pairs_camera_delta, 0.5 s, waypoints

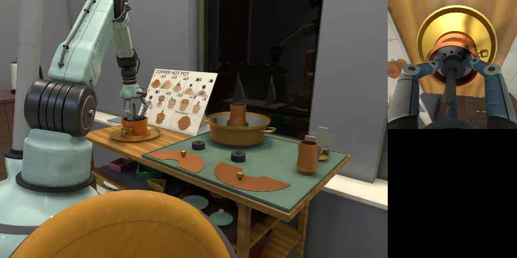R -259 -53 1277, 5 93 36, -95 15 -26, 44, tips 0 -29 146, 26 15 146, -27 15 146. Base. Camera 389, -1 -96 -28

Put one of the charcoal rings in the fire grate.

position x=+0 y=-6 z=-1 rotation rx=-0.8 ry=+0.1 rz=-0.3 grip=+7 thumb thumb_x=+0 thumb_y=-4 thumb_z=+0 index index_x=+3 index_y=+2 index_z=+0 middle middle_x=-3 middle_y=+2 middle_z=+0 | base forward=+0 left=+0 turn_left=+0.0
